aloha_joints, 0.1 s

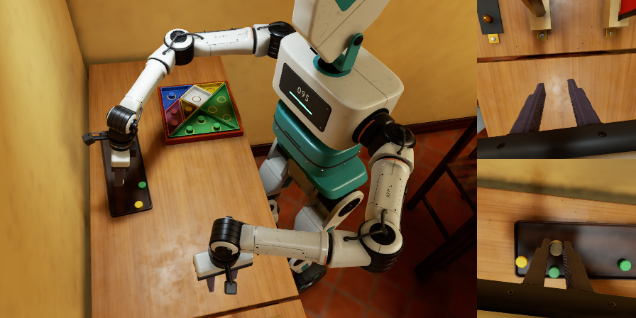R joints 89 24 -98 61 -96 77 -121, 635 -205 78, 17 -6 -98, -36 -93 0, 23. L joints 97 40 -100 81 -84 85 -64, 540 250 118, 0 0 -100, 97 -24 0, 40. Torso joints 372. Base. Camera 763 540 1096, -38 -49 -79, -84 53 8
[1.684, 0.704, -1.748, 1.414, -1.471, 1.483, -1.115, 0.31, 1.558, 0.426, -1.709, 1.070, -1.668, 1.342, -2.106, 0.18, 0.372, 0.000, 0.000, 0.000]

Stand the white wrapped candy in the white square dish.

[1.684, 0.705, -1.744, 1.415, -1.473, 1.487, -1.114, 0.31, 1.624, 0.580, -1.751, 1.316, -1.650, 1.374, -1.923, 0.00, 0.371, 0.000, 0.000, 0.000]
